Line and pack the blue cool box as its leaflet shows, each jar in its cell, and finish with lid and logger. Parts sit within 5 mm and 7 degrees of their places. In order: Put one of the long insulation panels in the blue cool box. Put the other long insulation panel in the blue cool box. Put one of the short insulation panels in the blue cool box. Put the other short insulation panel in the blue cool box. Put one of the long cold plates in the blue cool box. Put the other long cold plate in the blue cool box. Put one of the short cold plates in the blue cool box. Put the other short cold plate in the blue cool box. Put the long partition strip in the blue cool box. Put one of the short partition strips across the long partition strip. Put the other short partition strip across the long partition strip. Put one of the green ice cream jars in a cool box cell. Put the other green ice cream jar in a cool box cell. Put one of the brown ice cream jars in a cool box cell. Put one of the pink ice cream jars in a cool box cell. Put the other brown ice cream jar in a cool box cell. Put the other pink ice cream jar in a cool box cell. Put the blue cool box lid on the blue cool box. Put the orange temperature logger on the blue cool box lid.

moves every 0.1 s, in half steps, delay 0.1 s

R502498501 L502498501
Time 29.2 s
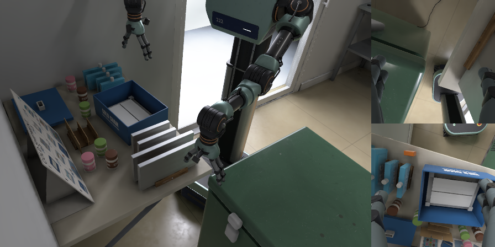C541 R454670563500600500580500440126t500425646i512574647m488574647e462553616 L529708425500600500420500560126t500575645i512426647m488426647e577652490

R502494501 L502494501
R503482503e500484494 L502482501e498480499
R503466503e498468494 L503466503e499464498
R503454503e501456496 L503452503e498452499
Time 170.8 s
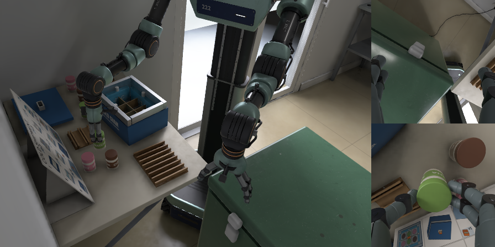C541 R427707465498600497515498401039t500472645i512528647m488528647e467647536 L540681387500600500410500543126t500575645i512426647m488426647e574625460

R508404537497494503500
R517418564499486502500
R524442583501482502500
R527460594501480502500
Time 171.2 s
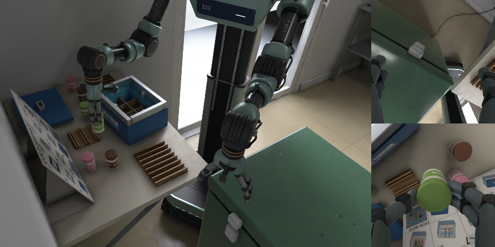C541 R429687472496600494519495402039t500472645i512528647m488528647e466650545 L540681387500600500410500543126t500575645i512426647m488426647e574625460

R531476601502480499500
R534484603506484498500
R536490604505486497500
R537494600505488497500
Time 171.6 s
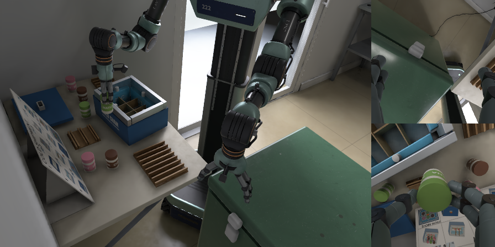C541 R435681492496600495532496405039t500472645i512528647m488528647e463653565 L540680387500600500410500543126t500575645i512426647m488426647e574625459

R539500599507486494500
R537506592507486494500
R527514569505488497500
R515520541501490498500
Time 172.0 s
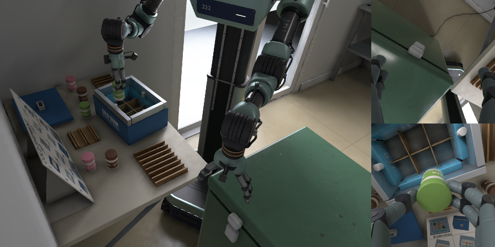C541 R442681513499600498542499409039t500472645i512528647m488528647e456647589 L540680387500600500410500543126t500575645i512426647m488426647e574625459

R507514519
hold
R502498499502500499500
hold
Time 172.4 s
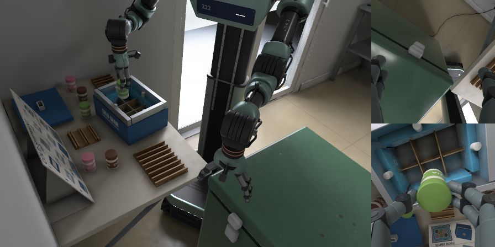C541 R444684519500600499546499411039t500472645i512528647m488528647e454643596 L540680387500600500410500543126t500575645i512426647m488426647e574624459

hold
R501518504
R501540504498500501500
R503552503
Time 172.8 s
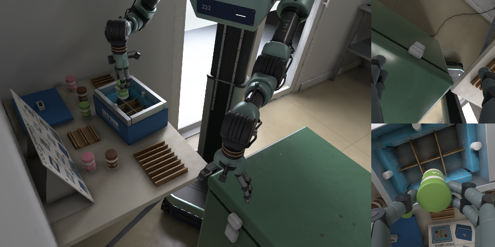C541 R444686518500600500546500411039t500472645i512528647m488528647e455645596 L540681387500600500410500543126t500575645i512426647m488426647e574624459

R502558501
R502562501
R502564501499502502500
R502560501
